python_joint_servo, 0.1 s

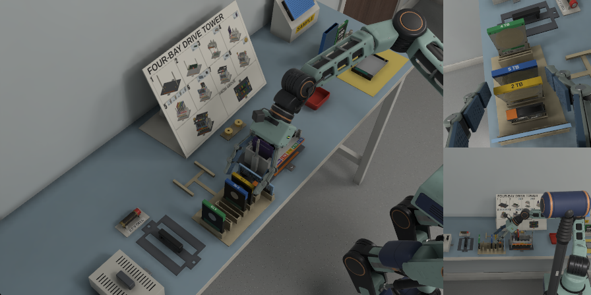R joints 12 74 84 98 121 -39 -22, 422 497 109, -9 70 -71, 99 12 0, 86. Torso joints 277. Base. Camera -116 1136 1212, 45 -46 -76, -68 -73 4
arm.servo_j([0.217, 1.290, 1.462, 1.713, 2.104, -0.675, -0.377])
arm.gripper.move(0.086)
torso.move(0.277)
base.move(0.000, 0.000, 0.000)

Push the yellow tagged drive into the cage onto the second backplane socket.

arm.servo_j([0.219, 1.288, 1.460, 1.717, 2.099, -0.671, -0.375])
arm.gripper.move(0.046)
